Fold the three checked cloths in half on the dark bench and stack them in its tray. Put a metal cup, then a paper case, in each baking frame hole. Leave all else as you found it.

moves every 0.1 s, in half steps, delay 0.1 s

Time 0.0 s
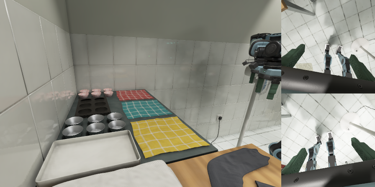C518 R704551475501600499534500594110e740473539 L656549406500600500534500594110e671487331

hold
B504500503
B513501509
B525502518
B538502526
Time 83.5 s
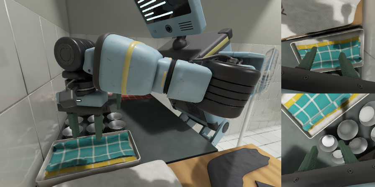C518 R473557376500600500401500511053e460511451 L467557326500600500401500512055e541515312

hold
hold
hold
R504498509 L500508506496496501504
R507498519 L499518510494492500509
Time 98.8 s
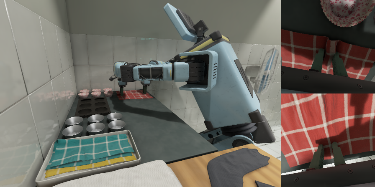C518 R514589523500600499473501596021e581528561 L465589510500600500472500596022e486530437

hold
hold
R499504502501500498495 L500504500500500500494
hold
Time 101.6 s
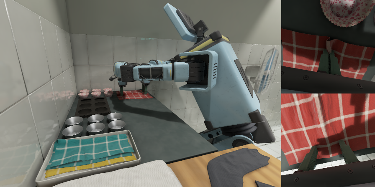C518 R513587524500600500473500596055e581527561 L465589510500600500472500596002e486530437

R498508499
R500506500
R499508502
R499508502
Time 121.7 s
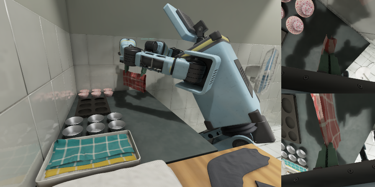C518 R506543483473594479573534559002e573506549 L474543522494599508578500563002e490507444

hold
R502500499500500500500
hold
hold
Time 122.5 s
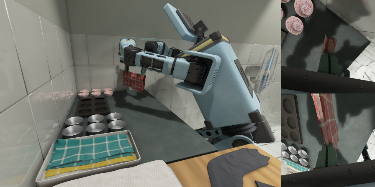C518 R506543482473594479573535559002e573506548 L474543521494600507578500563002e490507444

B507502528
B508502537
B510503544
B512503551
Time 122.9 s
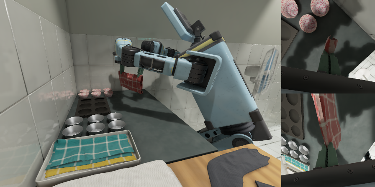C518 R500543473475594476567535565002e562506546 L464543509493600507572500570002e488507435

B514504558
B515505564
B517505569
B518505573
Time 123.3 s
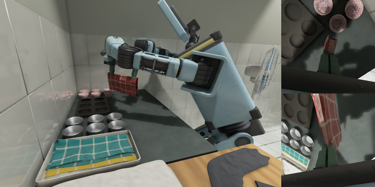C518 R490543450480594472553534578002e534506533 L448543478492600505556500583002e486507409

B518505577
B518506580
R502500499 B519506582
B520506582
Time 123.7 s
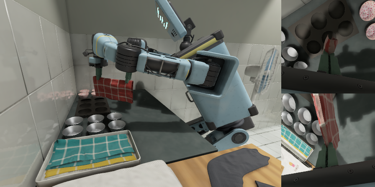C518 R484543422488594468532534588002e508506513 L437543439491600503534500594002e491507381

B520506582
B519506581
B518506579
B518506576
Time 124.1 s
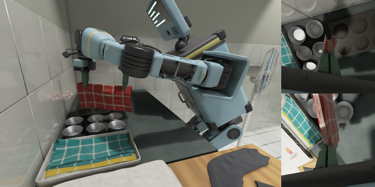C518 R486543392496594466510534593002e487506486 L436543397490600501510500599002e503507354

B517505573
B516504568
B515504562
B514504556
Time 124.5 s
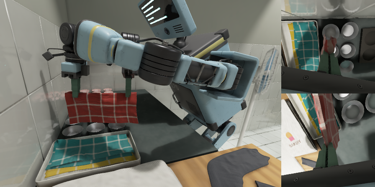C518 R493543368503594466490534593002e474506460 L443543363490600499490500599002e517507334

B512504550
B510503543
B508502534
B506501526
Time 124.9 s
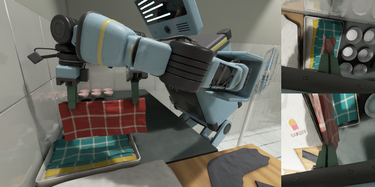C518 R500543354508594467478534591002e469506443 L451543342490600498477500597002e528507323

B504501518
B502501509
L500500500
hold
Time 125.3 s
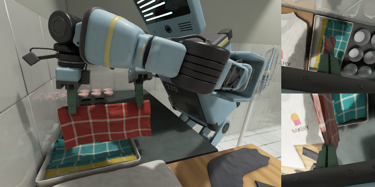C518 R502543350509594467475534590002e468506438 L454543336491600498473500596002e532507321

hold
hold
hold
R500500500500500500500 L500500500500500500500
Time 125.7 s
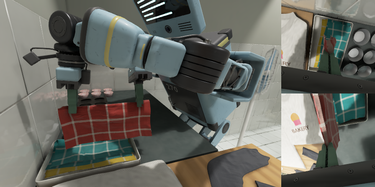C518 R502543350509594467475535590002e468506438 L454543337491600497473500596002e532507321

hold
R500500500 L498500499
R495500494 L493502494
R488502490 L489502486
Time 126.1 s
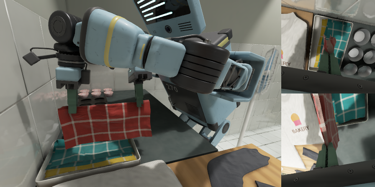C518 R502543350509594466475535591002e468506438 L453543336491600497474500596002e531507321

R484504485 L483504480499500502500
R478506481 L477506479
R475508478 L476508476499500504500
R476510476 L474510474
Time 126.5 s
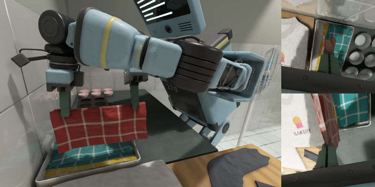C518 R498544347509594467475534591002e469507437 L450544332490599497474500596002e530507323

R476512476 L474512474499498504500
R478514477500498500500 L476514474
R481516480 L480516477499500504500
R484516483 L483518480497500503500
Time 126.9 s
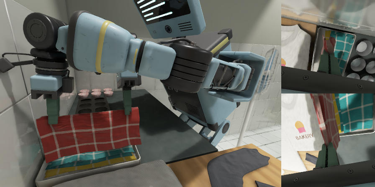C518 R492547341509594467475534590002e472509433 L444547326488599497473500596002e526509327

R487518486 L488518484497500503500
R491520489 L491518489499500504500
R496518493 L494518492
R498516493 L496516493499498502500
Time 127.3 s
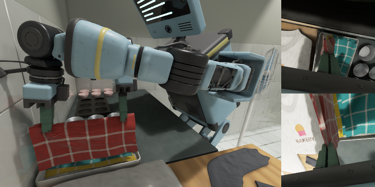C518 R490551339509594467475534590002e473511432 L442551324486599496473500596002e526510328

R499514496 L497514497
R501510498 L499510498499500502500
R500506500
hold
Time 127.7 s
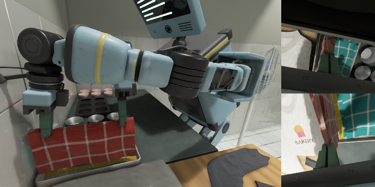C518 R490554338509594467475535590002e473513431 L442554323485599495473500596002e526512327

L498500499
hold
hold
hold
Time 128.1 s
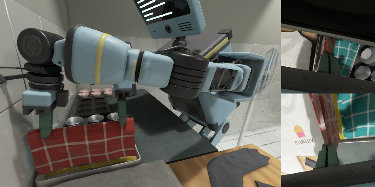C518 R490554338509594467475535590002e473513431 L442554323485599496473500596002e526512327

L500500500
hold
hold
hold
hold
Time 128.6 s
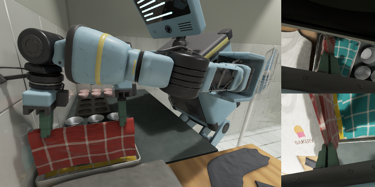C518 R490554338509594467475535590002e473513431 L442554323485599496473500596002e526512327

hold
R501502502 L499502502
R501506504 L499506504498500501500
R498510508 L496510507496500501500
R497510510e491500510 L495512509496500499500
R497512512e490498512 L496514513496500499500
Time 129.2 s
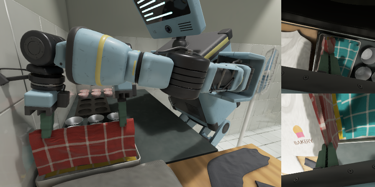C518 R490555339509594467475534590002e472514432 L442555324485599494473502596002e526512327

R496514513 L496516513494500498500
R495518517 L493516517494500498500
R494520521499498498500 L494520521494500498500
R493522525 L493520523492500498500
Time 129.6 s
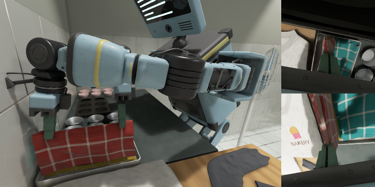C518 R489558342509594467474535590002e468515436 L441559327487599490473506596002e524513329

R494524527 L492524527492500498500
R493524529500500500500 L491526531492500498500
R491526531 L491526531492500500500
R491530531498500499500 L488528532492500500500
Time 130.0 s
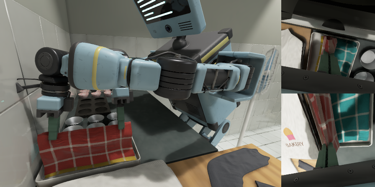C518 R487564348510593466474536590002e464519442 L439564333488598484473512595002e521516333

R491530531 L489530530492500498500
R491532531 L491530531492500498500
R492530529 L492530529492500498500
R492530527 L492532527494500498500
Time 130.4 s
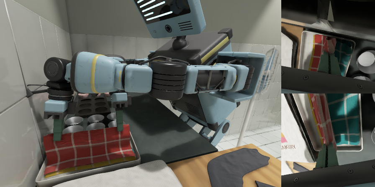C518 R485570355510593465474537589002e460523449 L437570340490597479473518595002e518518339

R493532525e486510525 L493532525494500498500
R493530523498500499500 L494530521494500498500
R494526519 L494528519494500498500
R495524515 L494522515494500500500
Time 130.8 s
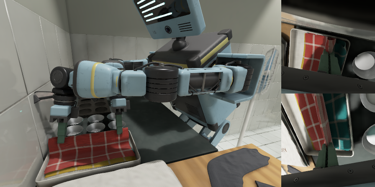C518 R484577360510593464475537589002e457526454 L436577345491596474473522594002e515522345

R496524513 L496524513
R497520510 L497520510498500499500
R500516508 L498514508496500499500
R499508504 L499508504
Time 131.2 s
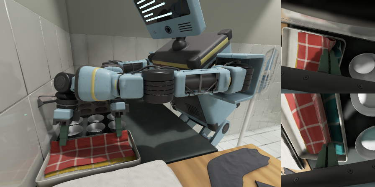C518 R483581363510593464475538589002e457529457 L435582348492596472473525593002e514524348

hold
R500500500
hold
hold
R499500502 L499500502
